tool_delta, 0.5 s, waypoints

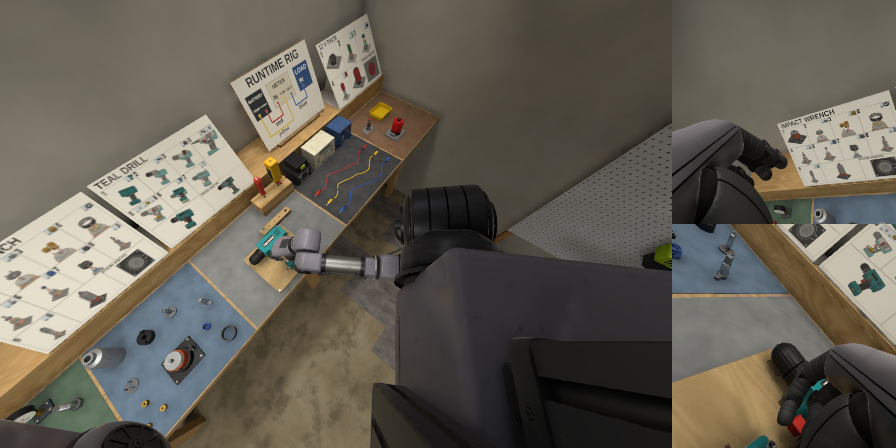R -189 824 278, 0 100 0, -98 0 22, 8, tips 15 30 109, 22 62 110, 5 43 74, -11 40 66, -27 37 59. L -451 225 42, 0 100 0, 99 0 -12, 96, tips 15 12 123, 26 -105 124, 5 -106 125, -16 -106 122, -40 -102 103. Base. Head -83 62. Camera 1723, 0 89 46, 100 0 0

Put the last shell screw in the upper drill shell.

R430582473500500478500t500500500i500499500m500500500r500500499l500500500 L500500500 B500500500
